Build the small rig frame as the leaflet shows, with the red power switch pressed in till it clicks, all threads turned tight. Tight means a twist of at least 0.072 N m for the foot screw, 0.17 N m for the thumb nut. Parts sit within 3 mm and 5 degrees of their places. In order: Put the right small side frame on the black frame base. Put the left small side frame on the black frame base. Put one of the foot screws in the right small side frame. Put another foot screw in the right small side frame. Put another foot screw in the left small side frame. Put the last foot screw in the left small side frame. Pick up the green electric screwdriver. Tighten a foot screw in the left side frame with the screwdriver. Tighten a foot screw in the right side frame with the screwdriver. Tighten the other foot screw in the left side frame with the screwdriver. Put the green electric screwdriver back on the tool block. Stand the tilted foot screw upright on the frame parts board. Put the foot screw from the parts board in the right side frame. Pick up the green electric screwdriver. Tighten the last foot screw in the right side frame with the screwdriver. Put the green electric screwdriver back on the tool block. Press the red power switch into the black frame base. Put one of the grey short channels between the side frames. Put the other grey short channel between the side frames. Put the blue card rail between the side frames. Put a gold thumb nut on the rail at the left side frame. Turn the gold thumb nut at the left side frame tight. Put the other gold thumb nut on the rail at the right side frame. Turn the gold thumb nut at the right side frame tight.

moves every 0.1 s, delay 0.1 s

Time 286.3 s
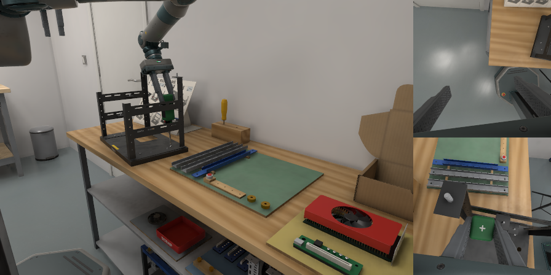C518 R460544522530590467425501434041e481445480 L306476613500600500583500444128e228439598

hold
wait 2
R500498499
hold
R500498500500499500500
R499494506500491500500
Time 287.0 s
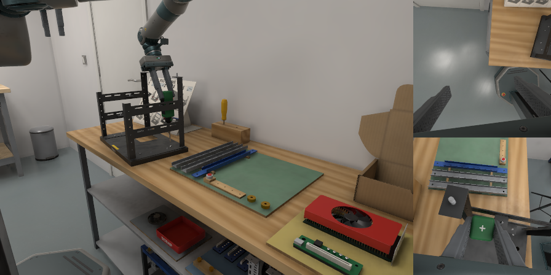C518 R460541522530590467425501434041e481444479 L306476613500600500583500444128e228439598

R497488514501482500500e495490509
R496482523501472501500e494484510
R494478529501465501500e492481512
R495476532500461501500
R497475534500459501500
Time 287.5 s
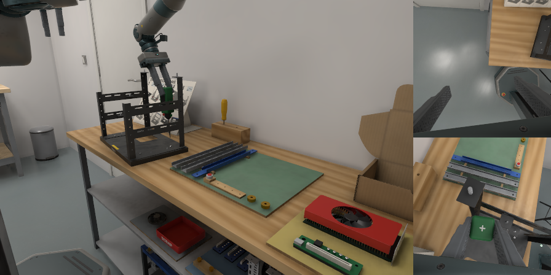C518 R459537528536590476443501418041e480440482 L306476613500600500583500444128e228439598

R504475534500458501500
R511476533500458502500
R519478530500458502500e506486478
R525481527500458501500e509489471
R531484522501457501500e511493463
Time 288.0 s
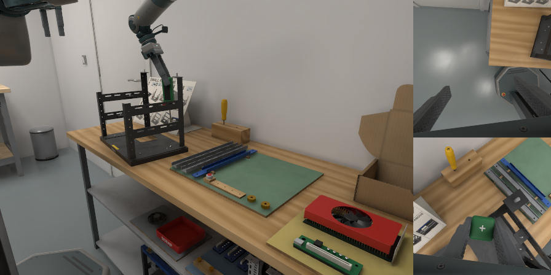C518 R461529541541591498496500400041e479433479 L306477613500600500583500444128e228439598

R534487519500457501500e513498458
R536489515500457501500e513500454
R538490513500458501500e511502456
R548490512500466500500
R559490512500475500500
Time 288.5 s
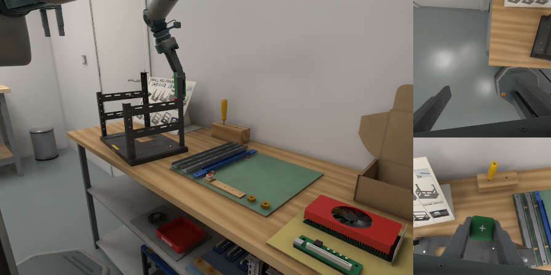C518 R475524550532592522555501417041e485432460 L306476613500600500583500444128e228439598

R568491511
R573492509
R574494506
R575496504e502510501
R575497502e501510506
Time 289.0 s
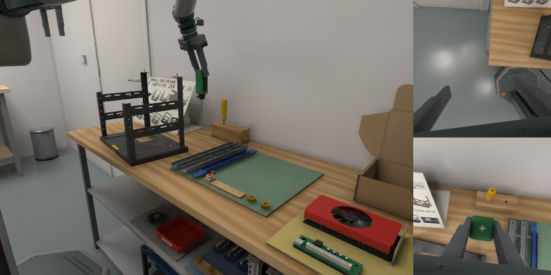C518 R499522554527592527568501427041e486434454 L306476613500600500583500444128e228439598

R575498501e501512511
R574502501e500515516
R569506501e499516520
R554518500
R536527500
